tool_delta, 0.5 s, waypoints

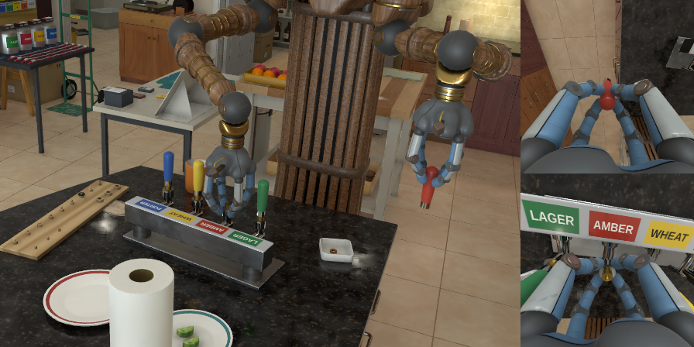R -29 724 1421, 0 100 0, -41 0 91, 25, tips 0 -22 178, 23 0 178, 0 23 178, -22 0 178. L 425 500 1212, 0 100 0, -92 0 -39, 23, tips 0 22 178, 21 1 179, 0 -21 178, -21 0 179. Base. Camera 860, 3 40 92, 100 -8 0

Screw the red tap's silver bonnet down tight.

R500500500500500609485t500511494i484501491m498484492r517497491 L500500500500500500485t499491495i491499496m500514492r509500496 B500500500
